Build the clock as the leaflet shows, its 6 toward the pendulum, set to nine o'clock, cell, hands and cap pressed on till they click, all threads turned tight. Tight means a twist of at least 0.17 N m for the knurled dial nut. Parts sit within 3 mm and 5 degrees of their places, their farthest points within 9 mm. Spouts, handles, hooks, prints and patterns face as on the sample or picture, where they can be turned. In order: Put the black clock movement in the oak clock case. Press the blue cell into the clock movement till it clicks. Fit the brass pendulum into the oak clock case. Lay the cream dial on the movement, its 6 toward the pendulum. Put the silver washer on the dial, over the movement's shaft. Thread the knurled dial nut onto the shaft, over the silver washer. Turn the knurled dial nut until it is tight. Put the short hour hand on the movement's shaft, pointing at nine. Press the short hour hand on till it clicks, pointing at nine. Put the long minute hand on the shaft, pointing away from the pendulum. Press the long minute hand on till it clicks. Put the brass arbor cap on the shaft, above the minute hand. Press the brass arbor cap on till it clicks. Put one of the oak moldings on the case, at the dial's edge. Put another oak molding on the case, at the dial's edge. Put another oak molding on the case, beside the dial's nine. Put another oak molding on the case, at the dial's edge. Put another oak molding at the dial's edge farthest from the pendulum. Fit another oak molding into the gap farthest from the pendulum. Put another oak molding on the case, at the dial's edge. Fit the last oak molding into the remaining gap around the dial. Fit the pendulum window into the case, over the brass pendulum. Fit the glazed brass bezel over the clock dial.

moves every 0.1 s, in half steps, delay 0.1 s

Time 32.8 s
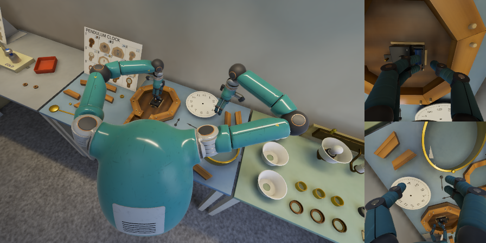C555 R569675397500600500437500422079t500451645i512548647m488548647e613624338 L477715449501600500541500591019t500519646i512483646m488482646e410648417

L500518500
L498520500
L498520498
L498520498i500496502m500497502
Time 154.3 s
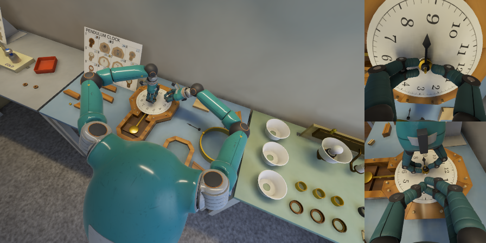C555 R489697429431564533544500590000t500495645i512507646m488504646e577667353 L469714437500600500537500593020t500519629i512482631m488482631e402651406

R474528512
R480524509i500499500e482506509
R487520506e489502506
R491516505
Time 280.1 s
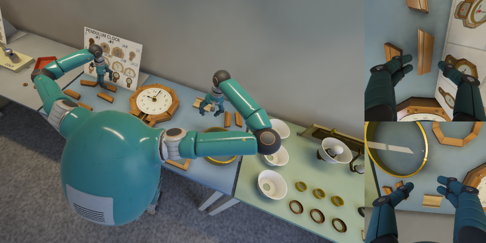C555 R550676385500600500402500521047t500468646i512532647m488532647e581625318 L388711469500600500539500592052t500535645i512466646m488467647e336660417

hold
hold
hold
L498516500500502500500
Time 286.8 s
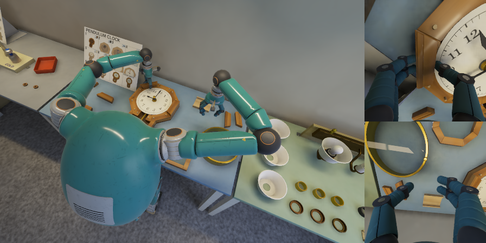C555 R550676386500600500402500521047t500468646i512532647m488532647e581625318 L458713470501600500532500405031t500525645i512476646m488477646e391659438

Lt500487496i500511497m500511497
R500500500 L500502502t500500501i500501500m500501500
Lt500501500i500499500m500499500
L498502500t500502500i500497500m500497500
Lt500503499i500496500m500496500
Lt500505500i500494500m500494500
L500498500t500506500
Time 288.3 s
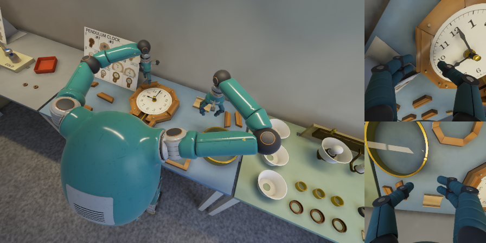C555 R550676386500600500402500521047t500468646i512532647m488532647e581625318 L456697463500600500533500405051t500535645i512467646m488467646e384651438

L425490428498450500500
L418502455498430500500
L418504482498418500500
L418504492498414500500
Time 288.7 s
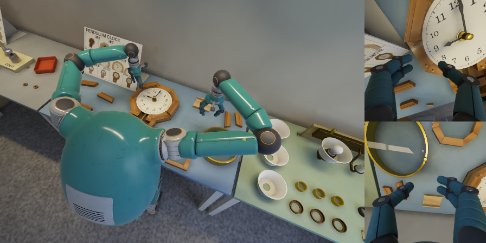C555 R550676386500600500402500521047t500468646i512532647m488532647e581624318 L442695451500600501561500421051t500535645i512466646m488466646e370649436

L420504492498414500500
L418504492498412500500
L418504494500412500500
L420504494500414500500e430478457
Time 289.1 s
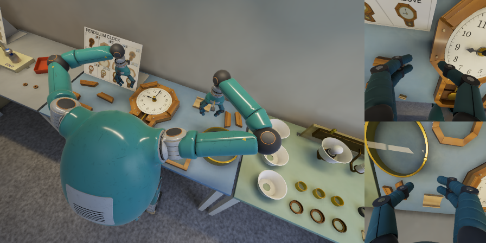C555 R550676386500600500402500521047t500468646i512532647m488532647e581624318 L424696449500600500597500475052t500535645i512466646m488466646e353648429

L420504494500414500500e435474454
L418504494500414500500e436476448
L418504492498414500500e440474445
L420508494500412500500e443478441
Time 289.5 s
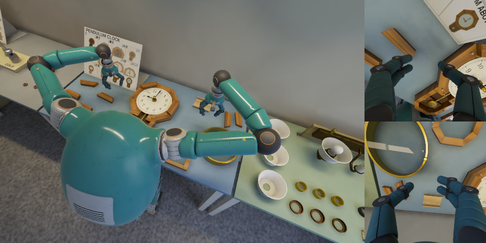C555 R550676386500600500402500521047t500468646i512532647m488532647e581625318 L406697447500600500592500539052t500535645i512466646m488466646e338643419

L424522493500416500500
L442544496500438500500
L460564497500460500500
L482560499500480500500
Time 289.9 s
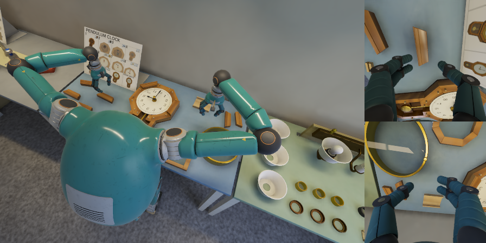C555 R550676386500600500402500521047t500468646i512532647m488532647e581624318 L391702446500600500555500583052t500535645i512466646m488466646e327639407

L494542499
L500522500
L500506500500500500500
hold
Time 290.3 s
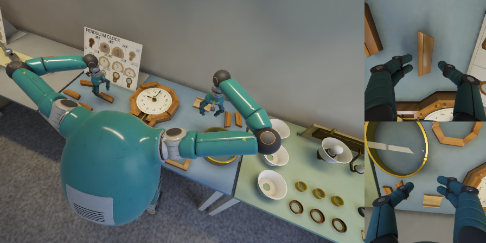C555 R550676386500600500402500521047t500468646i512532647m488532647e581624318 L388711446500600500547500588052t500535645i512466646m488466646e326642406

hold
L500514500
L498530498
L498536498
L498532500
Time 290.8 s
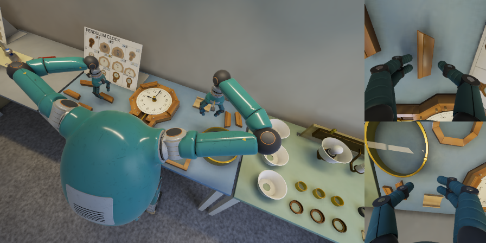C555 R550676386500600500402500521047t500468646i512532647m488532647e581624318 L388715446500600500547500588052t500535645i512466646m488466646e326643407

L500528500
L500522500t500496500i500504500m500504500
L500514500i500505500m500505500
L500506500t500496500
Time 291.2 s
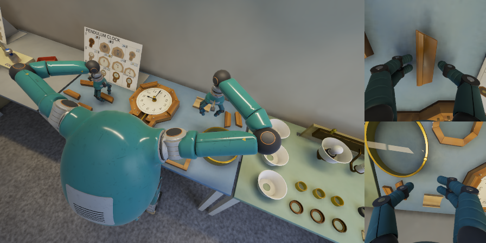C555 R550676386500600500402500521047t500468646i512532647m488532647e581624318 L388721446500600500547500588051t500534645i512467646m488467646e326645407

Lt500496500i500505500m500505500
Lt500496500i500505500m500505500
L500500500t500496500i500505500m500505500
Lt500496500i500505500m500505500
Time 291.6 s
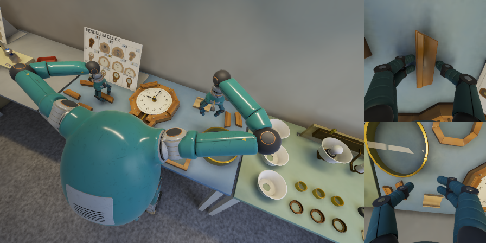C555 R550676386500600500402500521047t500468646i512532647m488532647e581624318 L388721446500600500547500588039t500529645i512473646m488473647e326646407

Lt500496500i500505500m500505500
Li500503499m500503499
L500498500t500486496i500510497m500510497
L500488500t500476491i500517494m500517494
L500472500t500474489i500520493m500519493
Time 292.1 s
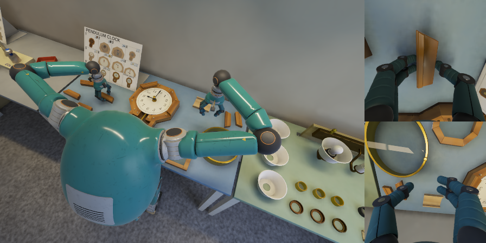C555 R550676386500600500402500521047t500468646i512532647m488532647e581624318 L388721446500600500547500588034t500527645i512476646m488476646e326646407

L500452500t500474489i500521493m500521493
L506438501500506500500
L532440505500528500500
L559454508500552502500
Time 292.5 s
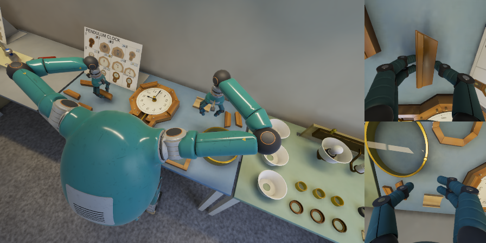C555 R550676386500600500402500521047t500468646i512532647m488532647e581624318 L389710446500600500551500586031t500525645i512476646m488476646e327642408

L581476514498570502500
L591492516498582500500e564530566
L593498516500584500500
L595498514502584500500
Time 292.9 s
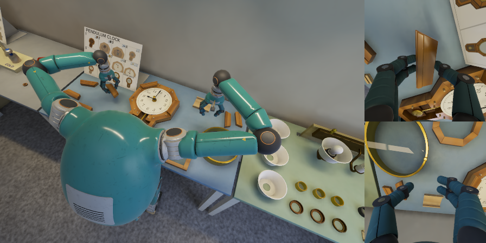C555 R550676386500600500402500521047t500468646i512532647m488532647e581625318 L407706449500600499588500547031t500525645i512476646m488476646e340649421

L595500514500584500500
L593500516500584500500
L583498514500574500500
L569500510502562500500
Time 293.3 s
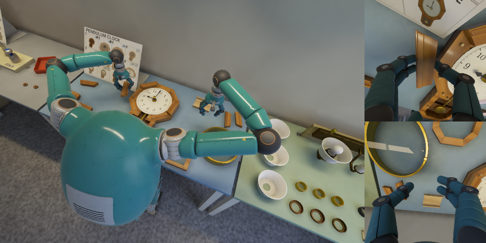C555 R550676386500600500402500521047t500468646i512532647m488532647e581625318 L427705452500600499599500486031t500525645i512476646m488476646e358654432

L550500507502546500500
L532498505500530500500
L514500502500514498500
L504500501
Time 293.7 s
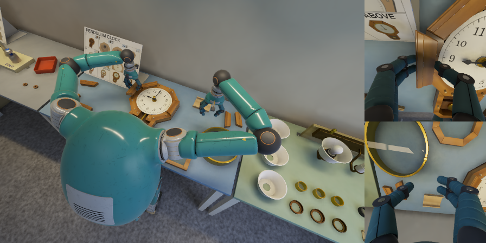C555 R550676386500600500402500521047t500468646i512532647m488532647e581625318 L437705454500600500590500457031t500525645i512476646m488476646e365655435

L498500500500500500500
hold
L502500500
L505504497
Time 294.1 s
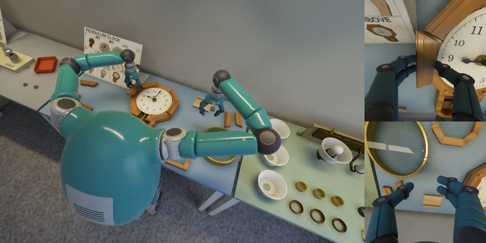C555 R550676386500600500402500521047t500468646i512532647m488532647e581625318 L437705454500600500590500456031t500525645i512476646m488476646e365655435

L507510495500498500500
L507512495
L507512495
L507512497
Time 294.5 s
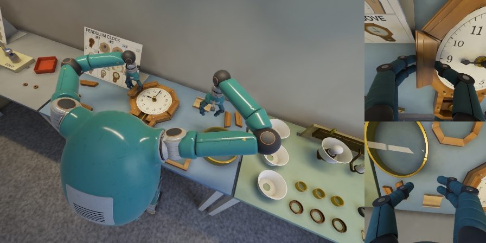C555 R550676386500600500402500521047t500468646i512532647m488532647e581625318 L438707453500600500590500457031t500525645i512476646m488476646e366656435

L505512497
L502514498
L500514500
L500510500
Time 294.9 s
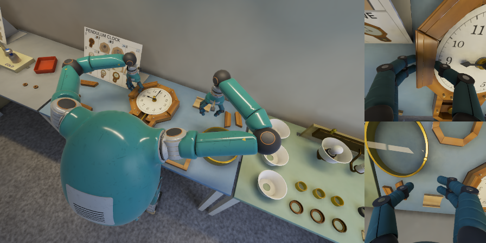C555 R550676386500600500402500521047t500468646i512532647m488532647e581625318 L439710452500600500590500457031t500525645i512476646m488476646e367657435

hold
hold
hold
L500506500
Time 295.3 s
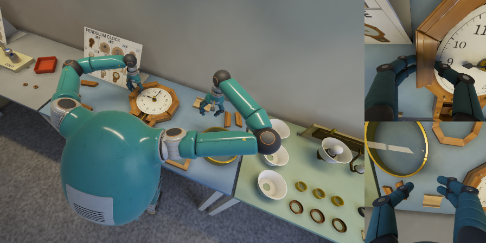C555 R550676386500600500402500521047t500468646i512532647m488532647e581625318 L439711453500600500590500457031t500525645i512476646m488476646e367658435

L500512500
L500510500
hold
hold
R513510508 Lt500487496i500511497m500511497
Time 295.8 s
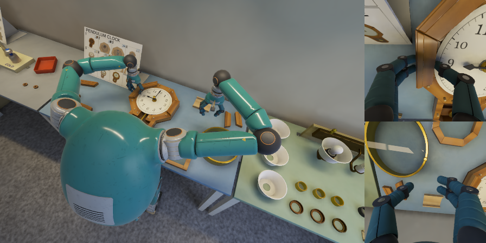C555 R550676386500600500402500521047t500468646i512532647m488532647e581625318 L439712452500600500590500457031t500525645i512476646m488476646e367658435

R528524517 L498502500t500501500i500501500m500501500
R548542529 Lt500501500i500499500m500499500
R565554538 L500502500t500502500i500497500m500497500
R578564544 Lt500502500i500496500m500496500
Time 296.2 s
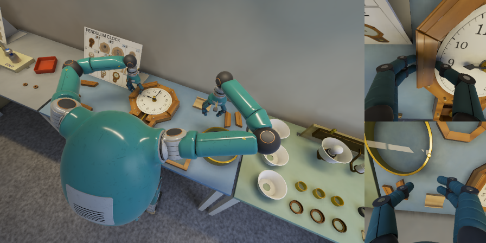C555 R556681389500600500402500521047t500468646i512532647m488532647e581626319 L439712452500600500590500457035t500527645i512475646m488475646e367658435

R583572549 Lt500505500i500494500m500494500
R587574550 L500498500t500505500
R585572549 L500494500t500503500
R579568546 L500480500
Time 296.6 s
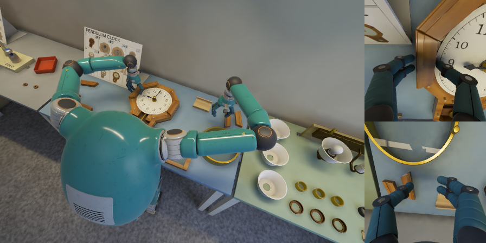C555 R573696399499600500402499521047t500468646i512532647m488532647e583633326 L439713452500600500590500457044t500531645i512470647m488470647e367658435

R572560543500498498500 L496466499500496500500
R553546532 L477458492500480500500
R535530520 L454456484500458500500
R516512511 L429452476500436498500e431462474
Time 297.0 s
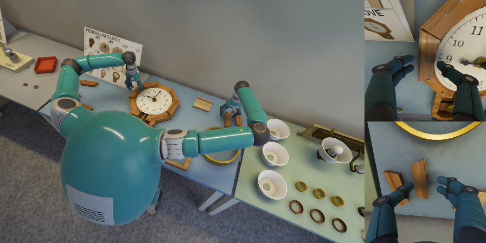C555 R588709408499600499402499520047t500468646i512532647m488532647e585642335 L437706452500600500593500463046t500532645i512469647m488469647e365655434

L412452469500420498500
R500500500 L405452465498412500500
L403452465498408500500
R500500500 L403450465498410500500
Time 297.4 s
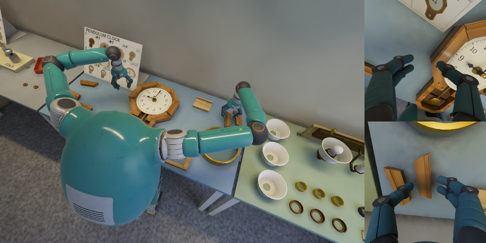C555 R591710410500600500402500520047t500468646i512532647m488532647e585643336 L419696445500600500598500518046t500532645i512469647m488469647e348647426

L403450465498410500500
L405450465498410500500
L406450466500412500500
L414456469500422502500
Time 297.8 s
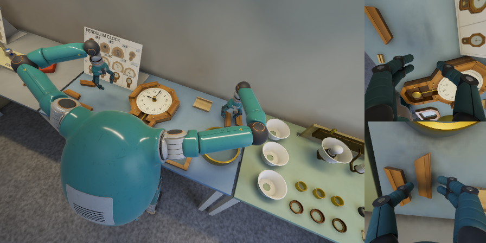C555 R591710410500600500402500520047t500468646i512532647m488532647e585643336 L395683437500600500558499581046t500532645i512469647m488469647e326632403

L429464476498434500500
L450474483498452500500
L468484488500470500500
L485494495500486502500
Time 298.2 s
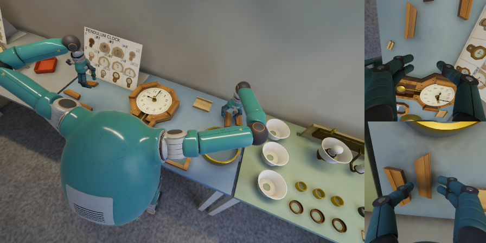C555 R591710410500600500402500520047t500468646i512532647m488532647e585643336 L382676431500600500518500598046t500532645i512469647m488469647e320625389

L496498499
hold
L500500500500500500500
R500502500
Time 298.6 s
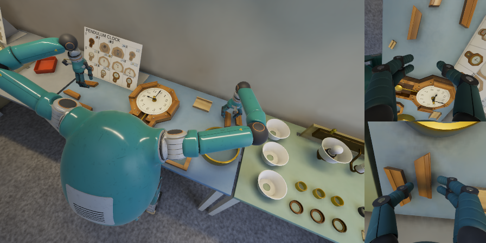C555 R591710410500600500402500520047t500468646i512532647m488532647e585643336 L381676431499600500514500599046t500532645i512469647m488469647e320625389

R504516503500498500500
R506530503500494500500
R506536503 L500500502
R504534503
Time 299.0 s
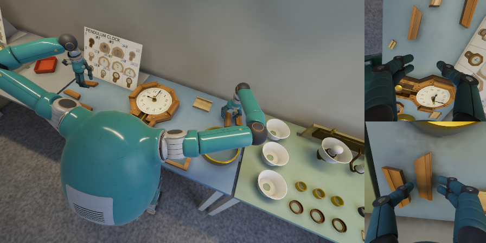C555 R591714410500600500402500518047t500468646i512532647m488532647e585645337 L381676431500600500514500599046t500532645i512469647m488469647e320624388

R502530500500498500500
R500524500t500504500i500496500m500496500
R500514500t500505500i500495500m500495500e500498502
R500506500t500505500i500495500m500495500
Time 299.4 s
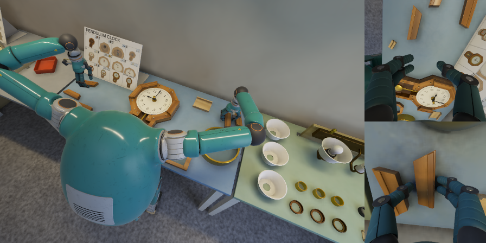C555 R592721410500600500401500516044t500469646i512530647m488530647e585647338 L381676431500600500514500599046t500532645i512469647m488469647e320625389

Rt500505500i500495500m500495500
Rt500505500i500495500m500495500
Rt500502500i500495500m500495500
Rt500505499i500497499m500497499
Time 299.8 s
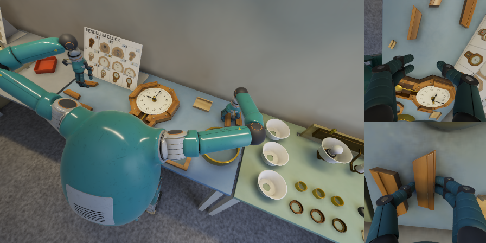C555 R592721410500600500401500516035t500473646i512525647m488525647e585647338 L381676431500600500514500599046t500532645i512469647m488469647e320625389

Rt500515495i500489497m500490497
Rt500525490i500482494m500483494
R500498500t500527488i500480493m500480493
R500486500t500527489i500479493m500479493
R500470500t500526489
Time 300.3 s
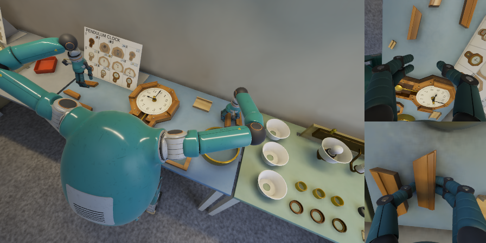C555 R592721410500600500401500516032t500476645i512525647m488525646e585646338 L381676431500600500514500599046t500532645i512469647m488469647e320625389

R500450500i500478492
R492434501500496500500
R458438499500478500500
R421454497500458500500
